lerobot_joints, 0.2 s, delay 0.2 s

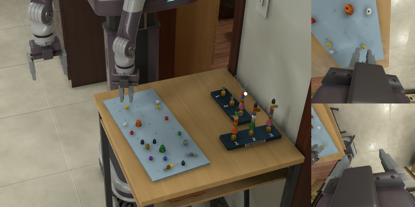R joints 45 24 34 99 0 23 -44, 316 -441 1025, 0 0 -100, 0 -100 0, 94. L joints -54 67 22 67 0 25 30, 324 -174 858, -1 1 -100, -41 -91 -1, 23. Torso joints 861. Camera 1734 -584 1937, -75 28 -60, 34 94 1
{"right_j1.pos": 44.5, "right_j2.pos": 24.1, "right_j3.pos": 33.5, "right_j4.pos": 99.1, "right_j5.pos": -0.1, "right_j6.pos": 23.2, "right_j7.pos": -44.4, "right_grip.pos": 100, "left_j1.pos": -54.0, "left_j2.pos": 67.1, "left_j3.pos": 21.8, "left_j4.pos": 66.6, "left_j5.pos": -0.2, "left_j6.pos": 25.1, "left_j7.pos": 29.9, "left_grip.pos": 25, "t1.pos": 861.1}

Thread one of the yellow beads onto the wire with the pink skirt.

{"right_j1.pos": 44.6, "right_j2.pos": 24.2, "right_j3.pos": 33.5, "right_j4.pos": 99.0, "right_j5.pos": -0.1, "right_j6.pos": 23.3, "right_j7.pos": -44.5, "right_grip.pos": 100, "left_j1.pos": -54.0, "left_j2.pos": 69.9, "left_j3.pos": 21.4, "left_j4.pos": 64.5, "left_j5.pos": 0.0, "left_j6.pos": 24.7, "left_j7.pos": 29.7, "left_grip.pos": 25, "t1.pos": 861.0}
